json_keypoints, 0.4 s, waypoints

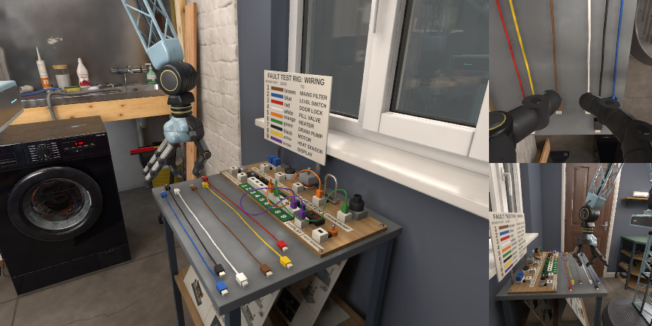R 563 135 96, 2 3 -100, -100 5 -2, 20, tips 0 -23 176, 30 124 157, 0 20 178, -30 123 158. Base. Camera 354 -707 447, 40 84 -36, 90 -44 -2
{"arm": {"points": [559.9, 131.2, 215.6, 582.8, 133.5, 96.1, 542.7, 135.5, 95.2], "thumb": [0.0, -23.1, 175.6], "index": [30.3, 124.2, 157.5], "middle": [0.0, 20.3, 178.2], "ring": [-30.3, 123.4, 158.2]}, "base": [0.0, 0.0, 0.000]}

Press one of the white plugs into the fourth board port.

{"arm": {"points": [530.5, 214.3, 189.1, 550.6, 214.4, 69.1, 510.8, 212.7, 69.1], "thumb": [0.0, -22.6, 175.2], "index": [30.3, 125.6, 156.9], "middle": [0.0, 20.7, 178.3], "ring": [-30.3, 125.1, 156.6]}}
